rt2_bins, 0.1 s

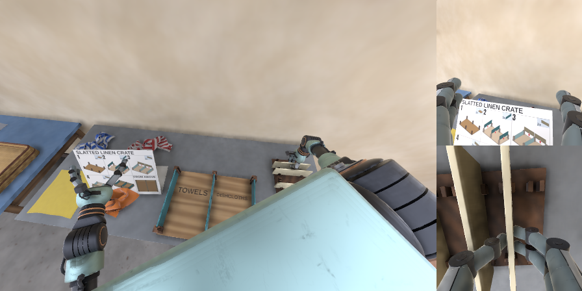R 313 -644 70, 0 0 -100, 86 -51 0, 3, tips 0 -9 145, 12 11 146, -12 11 146. L 509 249 434, 99 -11 -5, -11 -98 -17, 126, tips 0 75 145, 12 -74 147, -12 -74 147. Base. Head -25 55. Camera 116 -32 903, 52 -24 -82, -42 -91 0

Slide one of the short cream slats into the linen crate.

0 128 128 128 128 128 128 255 128 128 128 128 128 128 128 127 127 128 128 128 128 128 128 0 128 128 128 128 128 128 128 128 128 128 128 128 128 128
